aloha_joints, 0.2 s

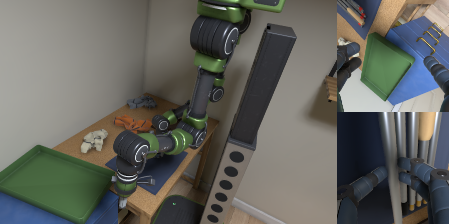R joints -53 -3 76 14 -81 58, 310 45 42, 41 -6 -91, 90 -12 41, 11, tips 0 -15 145, 12 13 147, -12 14 146. L joints 73 -3 120 -3 -106 -141, 217 505 302, 25 -44 -86, -29 81 -50, 89, tips 0 53 146, 12 -53 147, -12 -53 147. Torso joints 845. Base. Camera -34 956 939, 25 -81 -52, -92 -37 13
[1.270, -0.059, 2.099, -0.052, -1.858, -2.463, 0.71, 0.000, 0.053, 0.146, 0.012, -0.053, 0.147, -0.012, -0.053, 0.147, -0.929, -0.044, 1.318, 0.237, -1.421, 1.013, 0.09, 0.000, -0.015, 0.145, 0.012, 0.013, 0.147, -0.012, 0.014, 0.146, 0.845, 0.000, 0.000, 0.000]

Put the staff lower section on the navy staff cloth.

[1.271, -0.060, 2.100, -0.052, -1.858, -2.463, 0.71, 0.000, 0.054, 0.146, 0.012, -0.053, 0.147, -0.012, -0.053, 0.147, -0.939, -0.010, 1.227, 0.234, -1.355, 1.006, 0.00, 0.000, -0.004, 0.140, 0.012, 0.004, 0.143, -0.012, 0.005, 0.143, 0.845, 0.000, 0.000, 0.000]
